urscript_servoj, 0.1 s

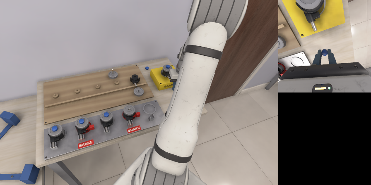R joints 65 30 114 -1 37 -24, 259 -440 955, -1 -1 -100, -66 -75 1, 21. Torso joints 553. Base. Camera 50 155 1594, 39 -52 -76, -74 -66 6
servoj([1.1421, 0.5182, 1.9816, -0.0144, 0.6402, -0.4145])
rq_move(207)
set_torso([0.553])
set_base([0.000, 0.000, 0.0000])

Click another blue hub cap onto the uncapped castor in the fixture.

servoj([1.0569, 0.4430, 2.0992, -0.0096, 0.6022, -0.3328])
rq_move(231)
set_base([0.000, 0.000, 0.0003])
